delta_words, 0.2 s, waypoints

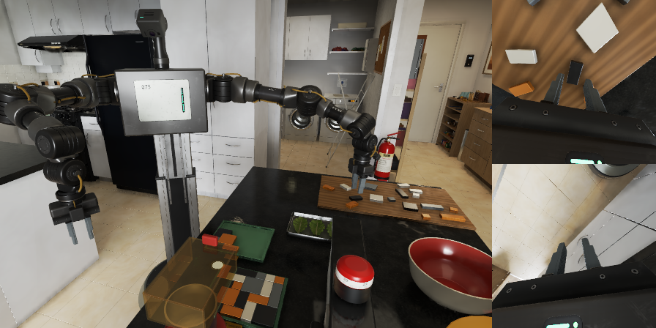R -477 483 662, 0 100 0, 79 0 61, 30. L 477 522 1052, 0 100 0, 19 0 -98, 38. Base. Camera 1496, 0 36 93, 100 0 0

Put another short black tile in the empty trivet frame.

R right 0 L left 1 down 24 tipaway 0 B500500500
